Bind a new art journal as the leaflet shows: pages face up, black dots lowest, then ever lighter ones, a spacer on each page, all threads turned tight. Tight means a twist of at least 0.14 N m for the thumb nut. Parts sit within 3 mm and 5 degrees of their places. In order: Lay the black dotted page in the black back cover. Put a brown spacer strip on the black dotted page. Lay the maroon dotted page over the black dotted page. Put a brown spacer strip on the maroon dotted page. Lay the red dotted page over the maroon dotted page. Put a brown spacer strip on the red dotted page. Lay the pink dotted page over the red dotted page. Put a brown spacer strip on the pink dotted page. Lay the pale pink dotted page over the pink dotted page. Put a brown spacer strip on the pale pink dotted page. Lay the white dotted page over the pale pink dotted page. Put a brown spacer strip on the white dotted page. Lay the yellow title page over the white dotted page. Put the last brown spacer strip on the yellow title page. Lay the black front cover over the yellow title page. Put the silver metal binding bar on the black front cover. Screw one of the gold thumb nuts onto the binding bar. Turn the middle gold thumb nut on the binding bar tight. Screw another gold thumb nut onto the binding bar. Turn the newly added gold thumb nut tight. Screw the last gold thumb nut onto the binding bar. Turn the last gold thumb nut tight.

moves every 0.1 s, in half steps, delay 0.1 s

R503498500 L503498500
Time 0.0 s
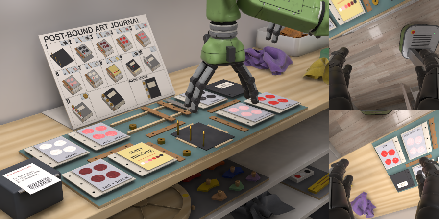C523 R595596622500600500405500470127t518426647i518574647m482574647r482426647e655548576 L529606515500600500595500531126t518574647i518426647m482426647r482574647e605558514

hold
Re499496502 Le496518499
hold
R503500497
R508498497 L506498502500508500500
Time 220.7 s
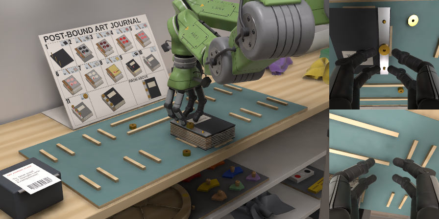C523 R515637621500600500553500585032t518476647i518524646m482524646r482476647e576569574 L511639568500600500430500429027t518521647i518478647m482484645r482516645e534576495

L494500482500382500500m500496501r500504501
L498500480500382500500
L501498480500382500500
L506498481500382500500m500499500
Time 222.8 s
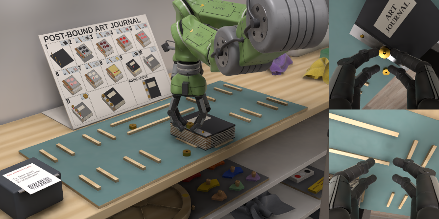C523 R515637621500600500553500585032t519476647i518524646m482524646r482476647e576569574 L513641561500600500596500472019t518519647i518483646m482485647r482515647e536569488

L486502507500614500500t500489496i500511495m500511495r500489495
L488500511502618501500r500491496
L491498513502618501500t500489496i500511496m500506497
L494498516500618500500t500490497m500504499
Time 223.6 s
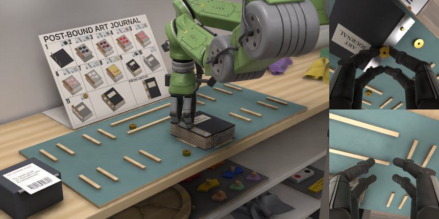C523 R515637621500600500553500585032t519476647i518524646m482524646r482476647e576569574 L510641566500600500466500406015t519516646i518484646m482494643r482507643e534574493

L512500513502618501500
L515500510502618501500
L518500507500620500500
L517500504500620500500
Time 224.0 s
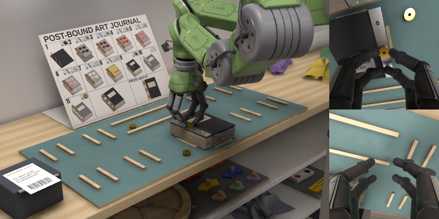C523 R515637621500600500553500585032t518476647i518524646m482524646r482476647e576569574 L512641569500600500407500463015t519515646i518484646m482494643r482507643e534577495

L518500500500618500500
L517500496500610500500
L511500496500572500500
Le501526496
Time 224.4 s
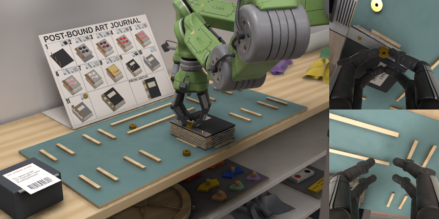C523 R515637621500600500553500585032t518476647i518524646m482524646r482476647e576569574 L516641569500600499409500541015t519515646i518483646m482494643r482507643e535580495

Le500524497
hold
L501500498500500500500
hold
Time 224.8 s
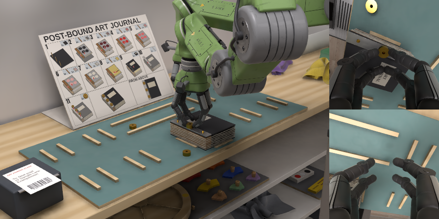C523 R515637621500600500553500585032t519476647i518524646m482524646r482476647e576569574 L516641569500600500411500546015t519515646i518483646m482494643r482507643e535582494

hold
Lt499493497i501513495
Lt500495498i501509497m500502499r500498499
L501498498t500499500i500502500m500501500r500499500
L500496500502486501500t500501500i500499500m500499500r500501500
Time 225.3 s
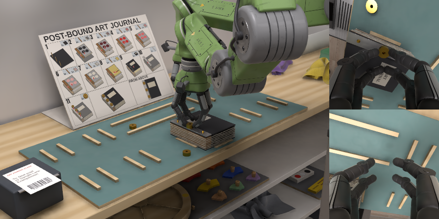C523 R515637621500600500553500585032t519476647i518524646m482524646r482476647e576569574 L516641569500600499411500546016t519515646i518483646m482494643r482507643e535582494

L493492502502446501500t500501500i500498500m500498500r500502500
L487488502500408500500t500502500i500498500m500498500r500502500e495490509
L483488501501388498500t500502500i500497500m500497500r500503500e495490509
L483492498500386500500t500504500i500496500m500492501r500507501
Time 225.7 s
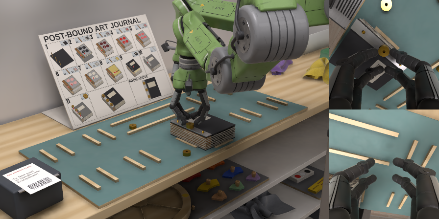C523 R515637621500600500553500585032t518476647i518524646m482524646r482476647e576569574 L514640569500600500400500503020t519517647i518481646m482492643r482509643e535581495

L484496491500386500500i500498500m500490502r500509502
L486498488503386503500t500503500m500490503r500509503
L492500485511384512500m500493502r500507502
L497502485516398519500
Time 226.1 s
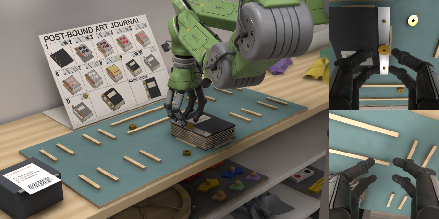C523 R515637621500600500553500585032t518476647i518524646m482524646r482476647e576569574 L510639568498600501430500428027t519521647i518478646m482482646r482518645e534578494

L499506489511440515500
L500508494r500501501
hold
R500500500 L500502500500500500500m500499500
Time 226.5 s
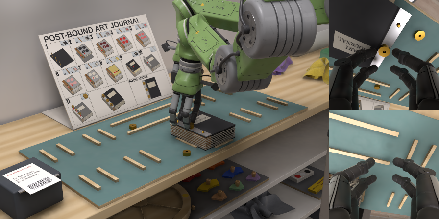C523 R515637621500600500553500585032t519476647i518524646m482524646r482476647e576569574 L510641566489599505461500408027t519522647i518478646m482480646r482521646e536578489

hold
hold
L504502498t500496500i500503501m500503501r500495500
L504506498t500490500i500509501m500509501r500494500
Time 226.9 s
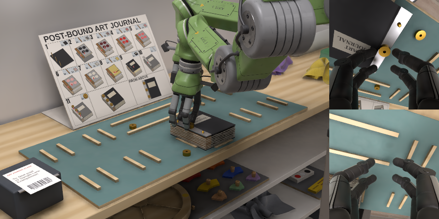C523 R515637621500600500553500585032t519476647i518524646m482524646r482476647e576569574 L510641567489599505461500408027t519522647i518478646m482479646r482521647e536578489

Lt500494500i500510500m500510500r500494500
L500508497t500499500i500506500m500506500r500494500
L501510498t500496498i500502499m500502499r500498499
Lt500487495i500513495m500512495r500487495
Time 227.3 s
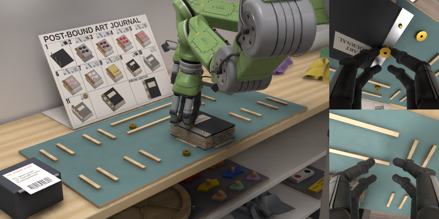C523 R515637621500600500553500585032t519476647i518524646m482524646r482476647e576569574 L510641567489599505461501408017t519518648i518485647m482488647r482514647e536579489

L501510496t500477490i500524488m500524487r500476487
Lt500471486i500533482m500531481r500469482
Lm500525484r500475484
L501506498499504502500r500476485
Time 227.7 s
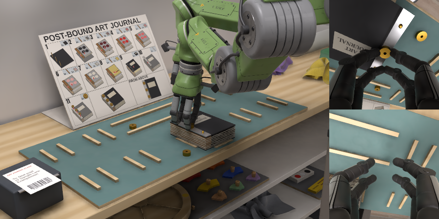C523 R515637621500600500553500585032t519476647i518524646m482524646r482476647e576569574 L510642567489599505461501408014t519516647i518486645m482496643r482506643e536579489

L503506500499524502500
L505506504499546502500
L507506504500558500500
L507506504500562500500
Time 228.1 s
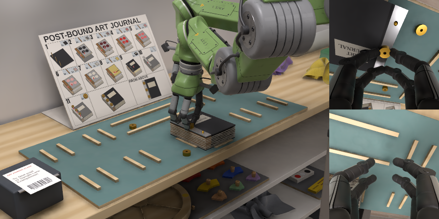C523 R515637621500600500553500585032t519476647i518524646m482524646r482476647e576569574 L510642567490599507442500418014t519516647i518486645m482496643r482506643e536579489

L507506504502562501500
L509506502502562501500
L510506501499562502500
L509504502499560502500
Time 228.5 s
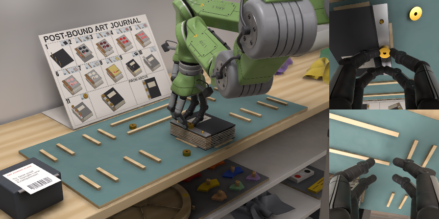C523 R515637621500600500553500585032t518476647i518524646m482524646r482476647e576569574 L512642569494599511413500450014t519515647i518486645m482496643r482506643e537581488

L506504500500540500500t499474487m500523486r500477486
hold
hold
Li500532483
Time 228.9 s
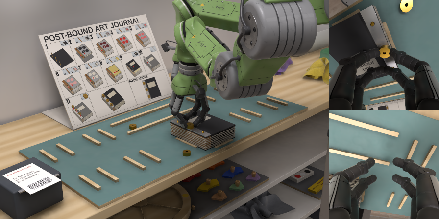C523 R515637621500600500553500585032t518476647i518524646m482524646r482476647e576569574 L513642569497599512404500471014t519515647i518486645m482496643r482506643e536581488

L501500498
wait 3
L501498498
hold
hold
Lm500522486r500478486
Lt500476488i500531485m500520487r500480488
Lt500488495i500516494m500509495r500491495
Lt500501500i500501500m500497500r500503500
Li500499500m500496500r500504500
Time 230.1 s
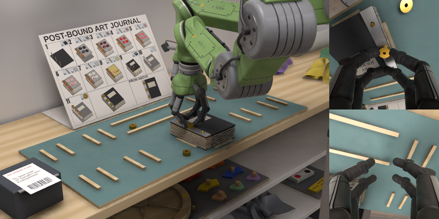C523 R515637621500600500553500585032t519476647i518524646m482524646r482476647e576569574 L513641569497599512404500471014t519516647i518485646m482495643r482506643e537581488

Lt500501500i500499500m500495500r500505500
Lt500501499i500498499m500496500r500504500
Lt500503500i500497500m500496501r500504501
Lt500505499i500493500m500490502r500509502
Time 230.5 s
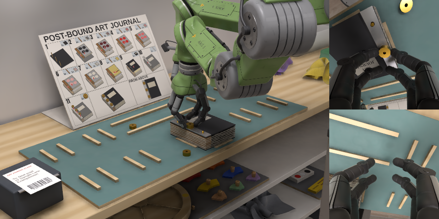C523 R515637621500600500553500585032t518476647i518524646m482524646r482476647e576569574 L513641569497599512404500471019t519518647i518483646m482490643r482511643e537581488

L501500498t500504500i500493501m500489503r500509503
Lt500501500i500492501r500508503
Li500494501m500495502r500505502
L501498498
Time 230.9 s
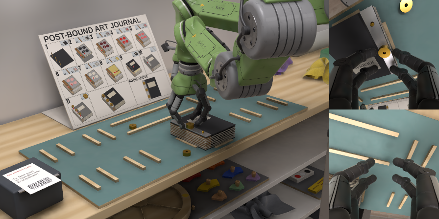C523 R515637621500600500553500585032t519476647i518524646m482524646r482476647e576569574 L513641569497599512404500471028t519522647i518477646m482480646r482520646e537581488

L501494498i500495501
L498492499496484499500i500497501m500499500
L496494499490462497500i500502500m500500501
L493496496487446494500i500505500m500500501
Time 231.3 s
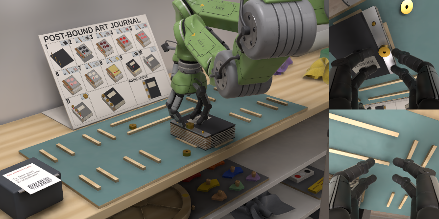C523 R515637621500600500553500585032t518476647i518524646m482524646r482476647e576569574 L512640569497600509407500464032t519521647i518473647m482478647r482522647e536581488

L491496498485440493500m500501500
L494494495493438496500i500504500
L497496492503440503500m500500499
L499498489509440511500
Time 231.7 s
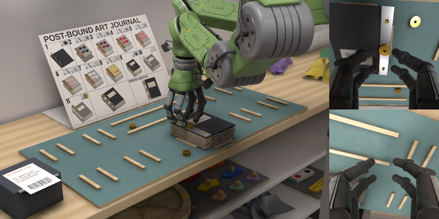C523 R515637621500600500553500585032t518476647i518524646m482524646r482476647e576569574 L511640568498600501430500428027t519521647i518478647m482479647r482522647e535577494

L499496489510440513500
L499500492507454511500
L500508494503478505500
L500508500
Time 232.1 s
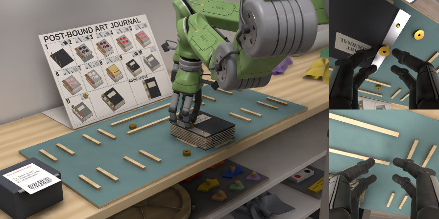C523 R515637621500600500553500585032t518476647i518524646m482524646r482476647e576569574 L510640566489599505460500408027t519521647i518479647m482478646r482522647e536577489

hold
hold
hold
L503502497t500496500i500504500m500502501r500497500
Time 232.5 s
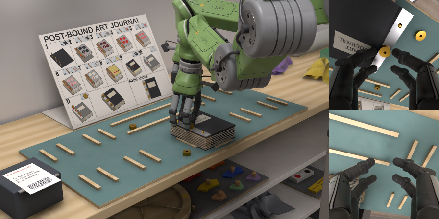C523 R515637621500600500553500585032t519476647i518524646m482524646r482476647e576569574 L510641567489599505461500408026t519521647i518479647m482479646r482522647e536577489

L503506497t500495500i500506500m500508501r500491500
L501506498t500495500m500510500r500490500
L500506497t499499500i500506500m500506500r500495500
L500508497i500506500m500505500r500496500
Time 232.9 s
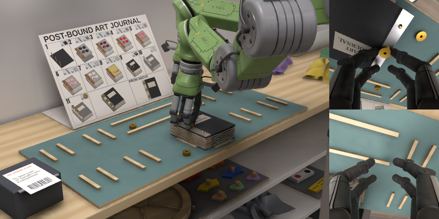C523 R515637621500600500553500585032t519476647i518524646m482524646r482476647e576569574 L510641567489599505461500408020t519518647i518482647m482486647r482514647e536578489

L501510496
Lt500494498i500506498m500506498r500494498
Lt500484494i500518492m500518491r500482491
Lt500475489i500530484m500529483r500471483
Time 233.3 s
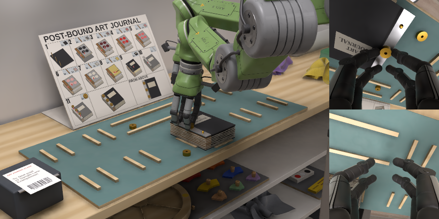C523 R515637621500600500553500585032t518476647i518524646m482524646r482476647e576569574 L510641567489599506461501408017t518518647i518486646m482491646r482510646e536578489

L501508496499504502500t500474487i500533482m500528482r500472482
L501506498499524502500i500533482
L504506501499546502500r500474484
L506506502499558502500
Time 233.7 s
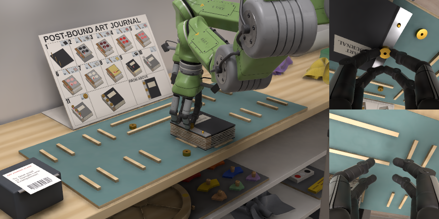C523 R515637621500600500553500585032t519476647i518524646m482524646r482476647e576569574 L510642567490599506451501413014t518516646i518486645m482495644r482505643e536578489

L506506502499562502500
L507506501499562502500
L507506501500562500500
L507506501500564500500
